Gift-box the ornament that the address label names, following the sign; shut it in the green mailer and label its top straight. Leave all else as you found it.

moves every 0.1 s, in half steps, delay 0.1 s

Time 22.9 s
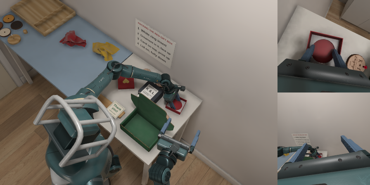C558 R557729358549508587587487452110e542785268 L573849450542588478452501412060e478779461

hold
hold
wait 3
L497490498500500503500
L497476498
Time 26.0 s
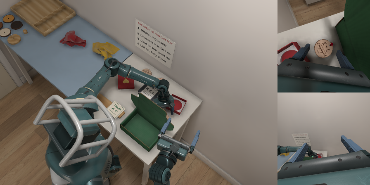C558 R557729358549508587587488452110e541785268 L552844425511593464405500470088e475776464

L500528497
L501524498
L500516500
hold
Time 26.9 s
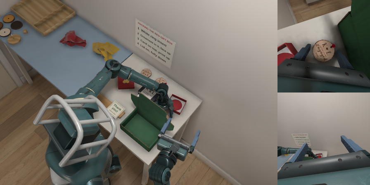C558 R557729358549508587587488452110e541785268 L552850425512593464405500470083e476778463

hold
L500500500500500500495
hold
L500500500500500500495
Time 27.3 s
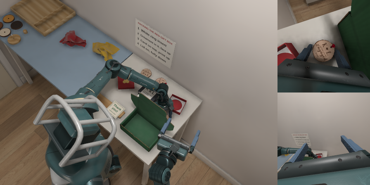C558 R557729358549508587587488452110e541785268 L552850425512593464405500470074e476778463

hold
L500500500500500500495
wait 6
L500482500
L502464504
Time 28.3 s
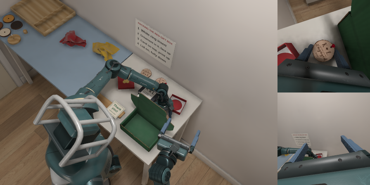C558 R557729358549508587587488452110e541785268 L552850425512593464405500470071e476778463

L514450518
L528450539500500497500
L542454563
L550462582498500496500
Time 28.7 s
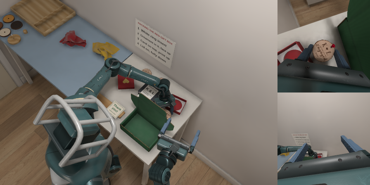C558 R557729358549508587587488452110e541785268 L554841428513593464405501470071e476775463

L553470592500498497500
L547478592500496500500
L537486577500494503500
L526494558502492504500
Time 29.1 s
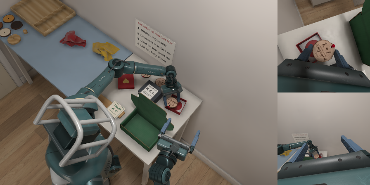C558 R557729358549508587587488452110e541785268 L565833449514592464405502468071e485773458

L514500534
hold
hold
hold
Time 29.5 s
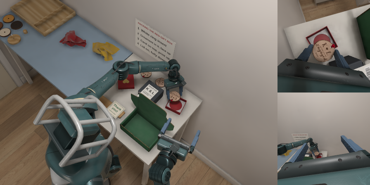C558 R557729358549508587587488452110e541785268 L568833455514593465406501465071e488773456

hold
L512518481499498502500
L523536467
L523544467
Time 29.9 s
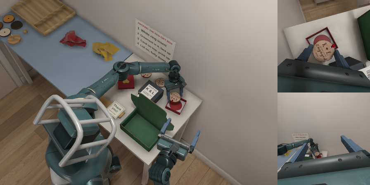C558 R556729358549508587587487452110e541785268 L569835452513593465407500465071e489773456

L515538481
L506534492
L502532497
L500532500
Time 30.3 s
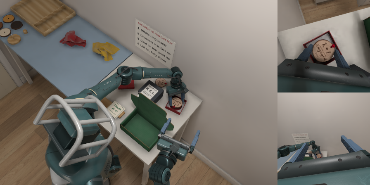C558 R557729358549508587587488452110e541785268 L572844449513593465407500464071e493778451

L500530500500500500510
L500518500500500500505
hold
hold
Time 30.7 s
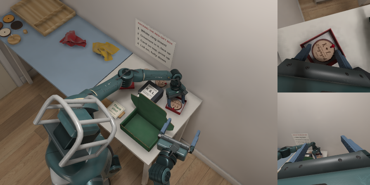C558 R557729358549508587587487452110e541785268 L572848449514593465407500465081e494780450

hold
hold
hold
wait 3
L500486500
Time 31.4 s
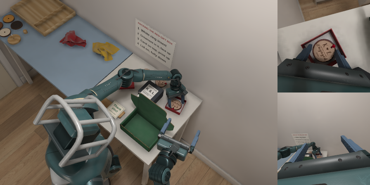C558 R557729358549508587587488452110e541785268 L572848449514593465407500465076e494780450

L500470500
L500452500
L497444500500500500526
L485434506498498499500
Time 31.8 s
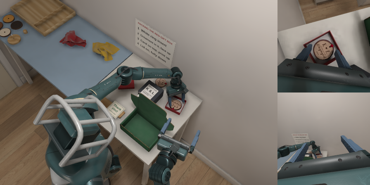C558 R557729358549508587587488452110e541785268 L572841449513593465407500464076e493778451

L469432511
L441434520498498499500
L422440525498498499500
L405450528498498499500e394472555
